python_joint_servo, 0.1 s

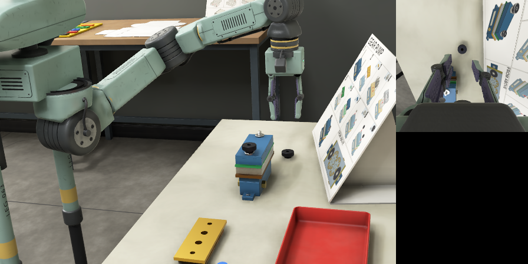R joints -72 108 72 89 72 107 66, 692 213 984, 1 0 -100, 100 4 1, 42. Torso joints 573. Base. Camera 920 -1076 1406, -31 89 -34, 95 31 -7
arm.servo_j([-1.258, 1.885, 1.263, 1.550, 1.248, 1.862, 1.144])
arm.gripper.move(0.042)
torso.move(0.573)
base.move(0.000, 0.000, 0.000)

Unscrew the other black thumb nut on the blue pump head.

arm.servo_j([-1.233, 1.926, 1.221, 1.557, 1.196, 1.896, 1.475])
